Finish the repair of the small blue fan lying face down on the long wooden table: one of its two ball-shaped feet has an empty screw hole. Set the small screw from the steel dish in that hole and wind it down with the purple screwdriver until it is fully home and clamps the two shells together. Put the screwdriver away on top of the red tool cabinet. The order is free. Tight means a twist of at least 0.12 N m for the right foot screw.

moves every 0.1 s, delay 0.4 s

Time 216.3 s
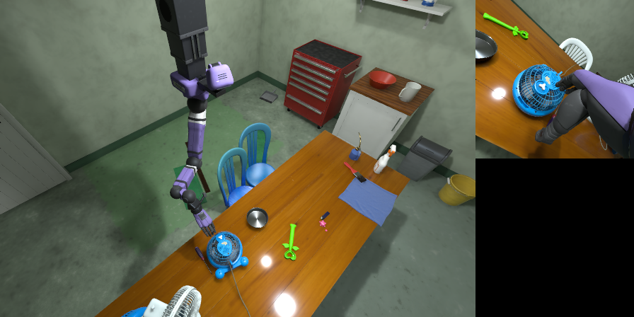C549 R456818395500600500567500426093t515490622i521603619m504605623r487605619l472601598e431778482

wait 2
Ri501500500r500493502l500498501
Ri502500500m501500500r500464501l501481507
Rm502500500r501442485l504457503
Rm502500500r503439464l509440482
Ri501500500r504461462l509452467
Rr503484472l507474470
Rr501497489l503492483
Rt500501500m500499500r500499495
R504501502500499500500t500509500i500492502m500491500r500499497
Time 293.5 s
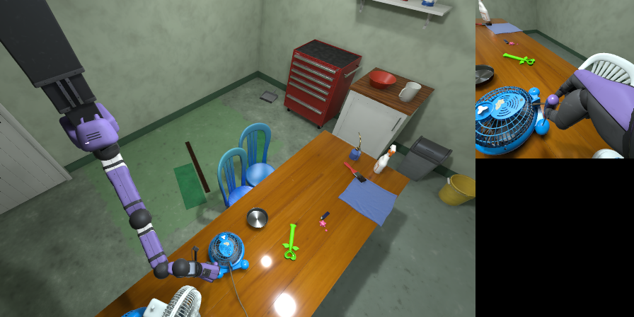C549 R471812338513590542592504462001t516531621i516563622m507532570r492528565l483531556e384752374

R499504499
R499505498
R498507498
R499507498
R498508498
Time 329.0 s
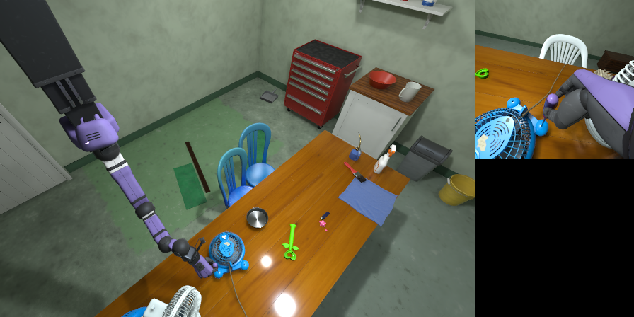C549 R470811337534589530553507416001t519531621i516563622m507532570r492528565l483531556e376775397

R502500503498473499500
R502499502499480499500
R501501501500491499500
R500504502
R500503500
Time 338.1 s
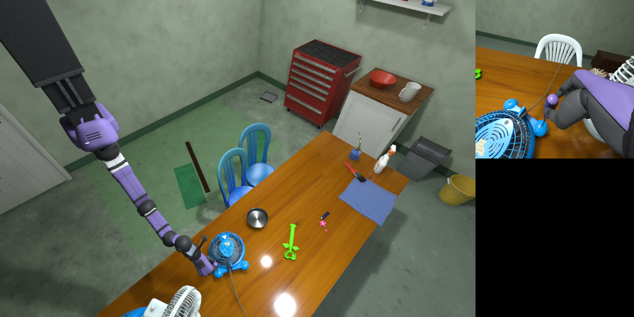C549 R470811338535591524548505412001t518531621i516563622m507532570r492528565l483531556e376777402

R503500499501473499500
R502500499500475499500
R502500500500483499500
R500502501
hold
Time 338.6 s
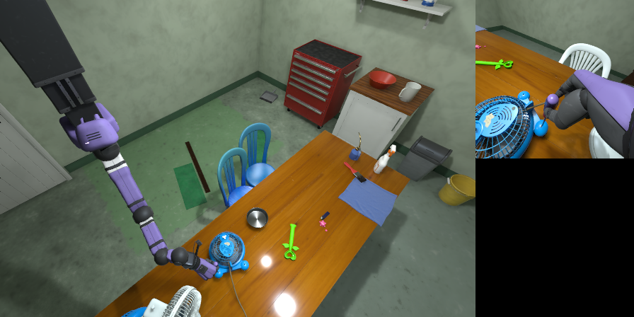C549 R471811338524590536578504438001t518531621i516563622m507532570r492528565l483531556e378766386

R500502500
hold
hold
hold
hold
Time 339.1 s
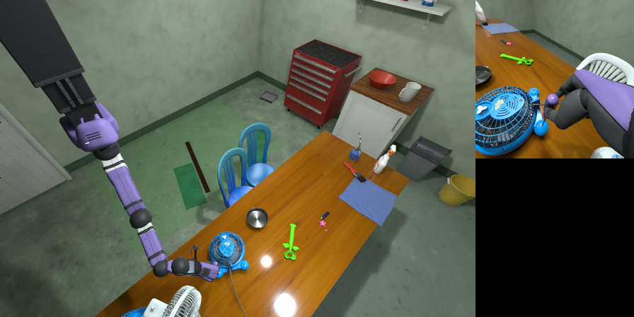C549 R471812338515590541591503459001t518531621i516563622m507532570r492528565l483531556e382755376

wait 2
R500500501
hold
R501501501
R501501500
R500502500
hold
R500502500
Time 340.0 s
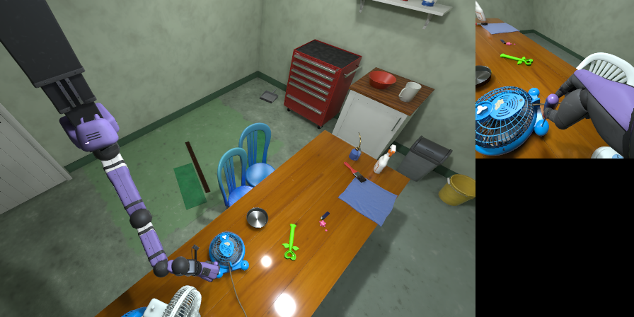C549 R471812339515590541591504459001t518531621i516563622m507532570r492528565l483531556e382755377

R500503499
R500504499
R499504498501500499500
R498505497
R497507497
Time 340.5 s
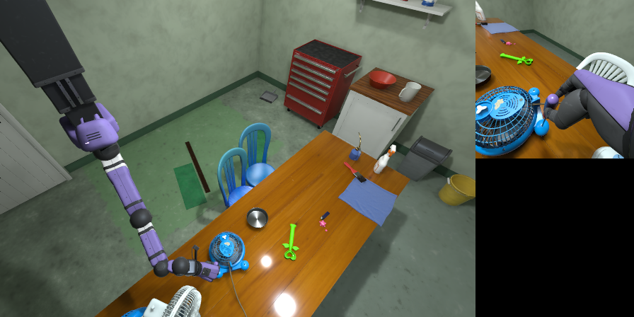C549 R471813339515590541591503459001t518531621i516563622m507532570r492528565l483531556e383755377

R497508497
R497509498501500500500
R497509499
R497509502
R495510505
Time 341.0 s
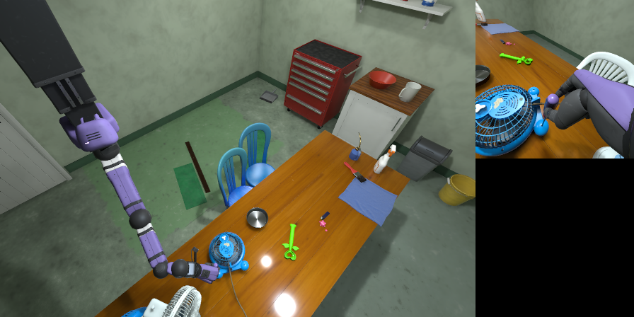C549 R471815337516589542591503459001t518531621i516563622m507532570r492528565l483531556e382754375

R495510506
hold
R497509505
hold
R497509505501502501500
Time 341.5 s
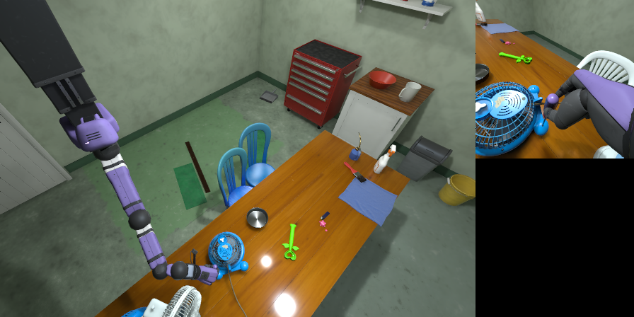C549 R469818336517589542591502459001t518531621i516563622m507532570r492528565l483531556e382753375

R495509505502509502500
R493510505502517502500
R493510506502523502500
R494510505503526502500
R495510505503527503500
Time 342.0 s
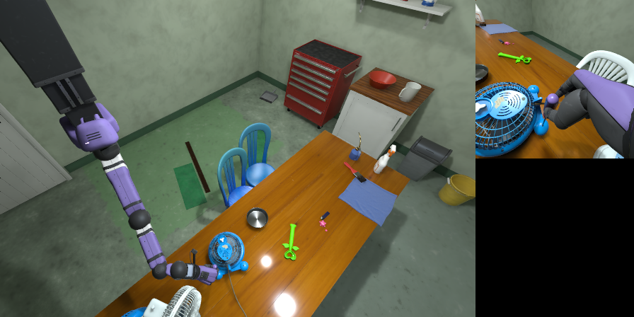C549 R469818336518589542590502457001t518531621i516563622m507532570r492528565l483531556e381755375

R495510504503527503500
R496510506503527503500
R495510506503527503500
R496510507503527503500
R497509506502526504500
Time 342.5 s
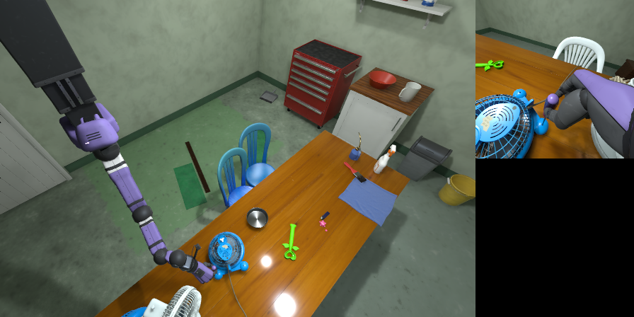C549 R468818335533588534564506423001t518531621i516563622m507532570r492528565l483531556e375772392

R498509507501524504500
R498509507501524504500
R497509507502524504500
R498509507502525504500
R499509506502527504500
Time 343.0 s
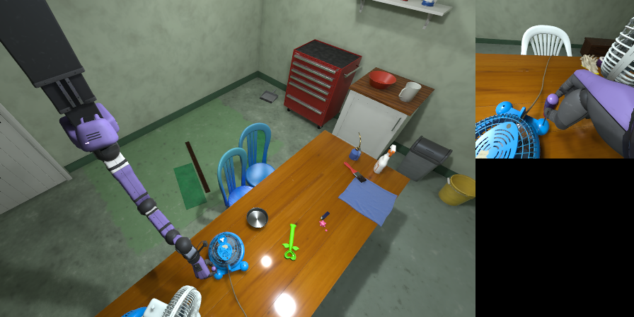C549 R467818335543588520522511403001t518531621i516563622m507532570r492528565l483531556e374780407

R499509507502528505500
R499509507502527505500
R499509507502527505500
R499509506502528505500
R499509506502526504500
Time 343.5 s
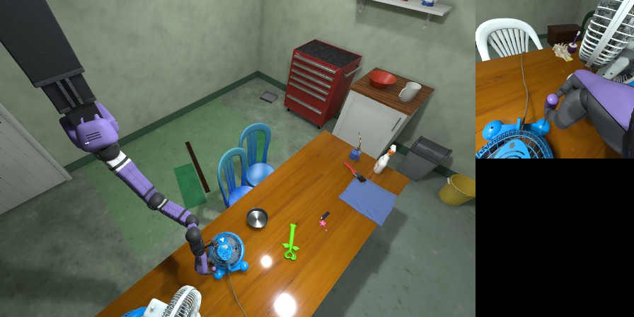C549 R467818336545589502477513403001t517531621i516563622m507532570r492528565l483531556e386776413

R499509506502524504500
R497509505502518503500
hold
hold
hold
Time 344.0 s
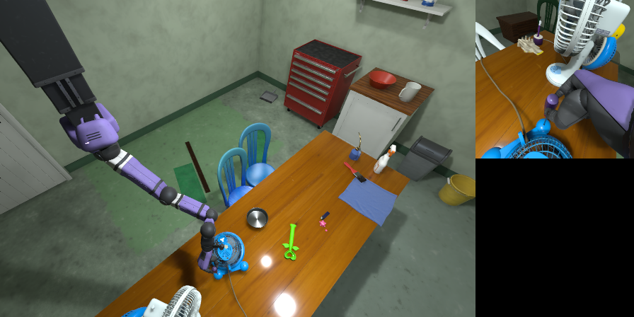C549 R467818336537591484435513425001t518531621i516563622m507532570r492528565l483531556e407760412

hold
R499505501501494501500
R500501499501489500500
R501497501499489500500
R503493505498492500500
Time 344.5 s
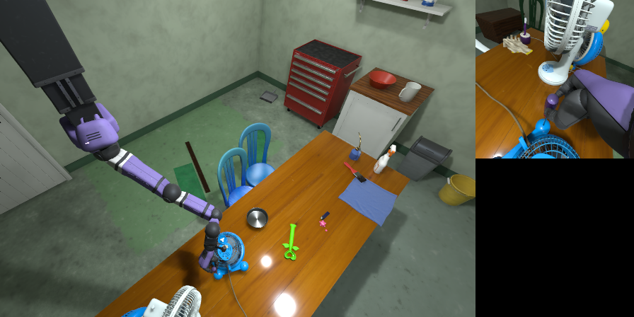C549 R467818336534592480427512433001t518531621i516563622m507532570r492528565l483531556e414751410

R505490508497495500500
R504489508497498500500
R503489506498498500500
R501489502499495500500
R500491498499483499500
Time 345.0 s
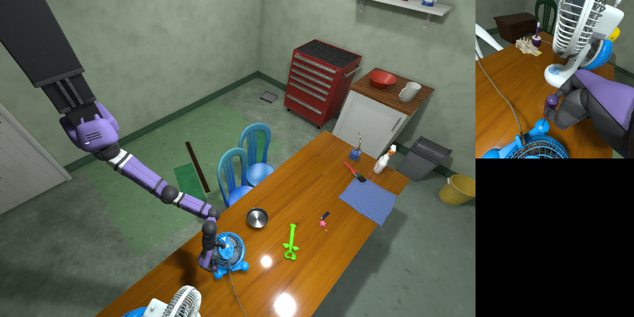C549 R468816337535592484438511422001t517531621i516563622m507532570r492528565l483531556e410757411

R500496498499472499500
R497499498498467499500
R500498498498469498500
R500499499499474498500
R500499499500479498500
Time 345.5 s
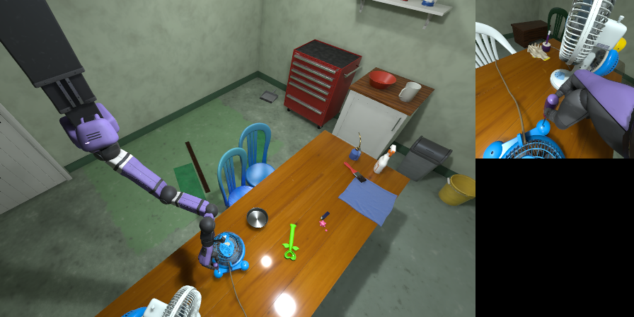C549 R469811339538592488453509412001t517531621i516563622m507532570r492528565l483531556e406762414

R501499499500481499500
R500500499500481499500
R501500499500481498500
R500500499500481498500
R501500499500481498500
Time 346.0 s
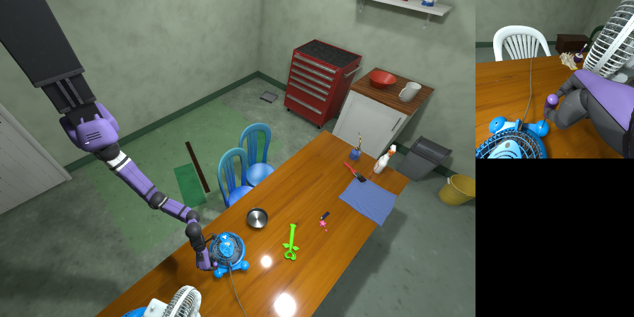C549 R469810339541591506498507400001t517531621i516563622m507532570r492528565l483531556e388776414

R501500499500481499500
R500501500500481499500
R501500500501481498500
R501500499501481498500
R501500498501481499500
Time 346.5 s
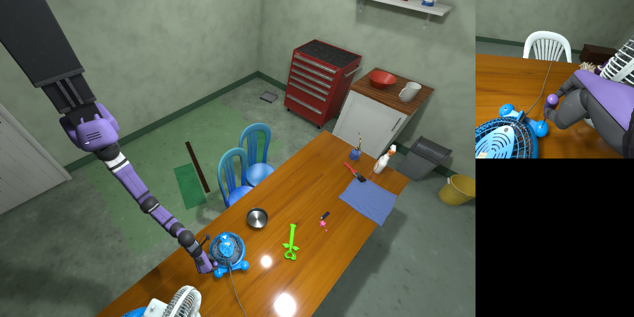C549 R470810338538591519532506406001t517531621i516563622m507532570r492528565l483531556e377779409

R502501499501480499500
R502501499501477499500
R502500499501474499500
R502499499501473499500
R502499499501474499500
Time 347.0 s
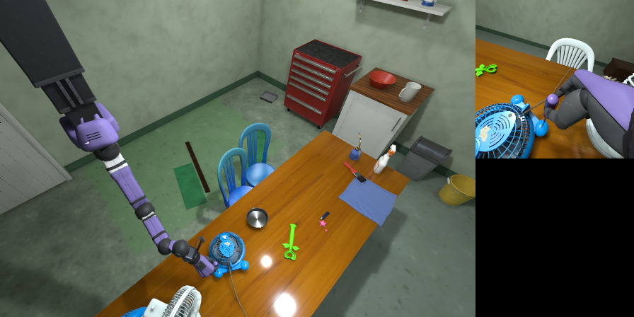C549 R470811339531590530562505422001t517531621i516563622m507532570r492528565l483531556e376775397

R501500500500483499500
R501501500500493499500
R499504502
R500501499
R500501499
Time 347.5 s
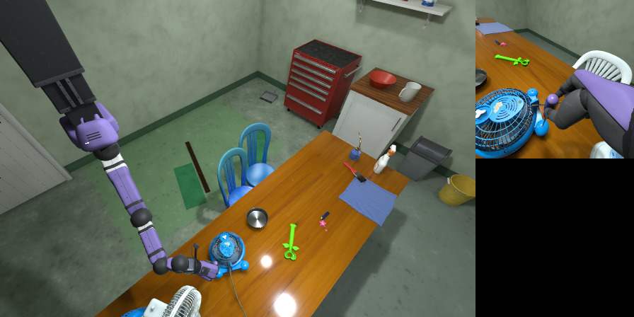C549 R471811339516590541590504457001t517531621i516563622m507532570r492528565l483531556e381758379

hold
hold
hold
hold
R500500500
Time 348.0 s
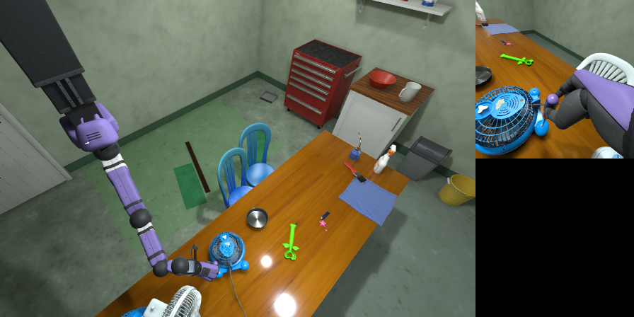C549 R471812339515590541591503459001t517531621i516563622m507532570r492528565l483531556e382755377

R500501501
R501502501
R501503501
R500502500
R499503500
R499503499
R500503499
R499504498
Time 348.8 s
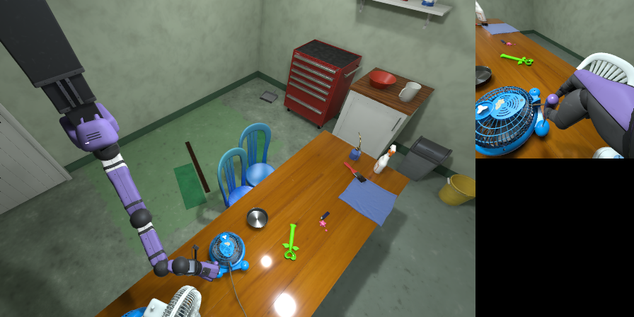C549 R471813339515590541591503459001t517531621i516563622m507532570r492528565l483531556e382756377

R498505498501500500500
R497507497
R498508496
R498509498501500500500
R497509499
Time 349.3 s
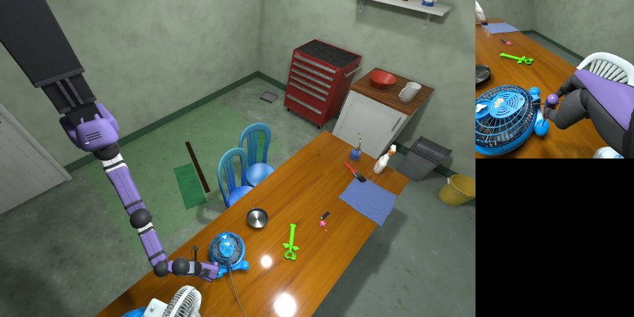C549 R471815338515590541591503459001t518531621i516563622m507532570r492528565l483531556e382755377

R496509501
R495510505
R495510507
hold
hold
